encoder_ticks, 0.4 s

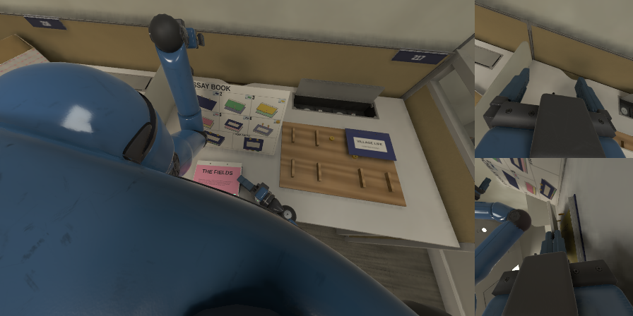R joints -40 -26 113 85 -41 -1, 262 126 804, 16 98 -9, 5 -10 -99, 5. L joints 34 34 133 0 -109 0, 517 514 1118, 70 48 -53, 57 -82 0, 94. Torso joints 553. Base. Head 32 65. Camera 82 32 1457, 36 22 -91, 53 -85 0
1592,1753,3339,3014,1587,2032,5,2437,2431,3564,2045,809,2048,94,553,0,0,2048,2411,2786

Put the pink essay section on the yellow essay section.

1593,1757,3321,3036,1587,2006,0,2437,2431,3564,2045,808,2048,94,553,0,0,2048,2411,2786
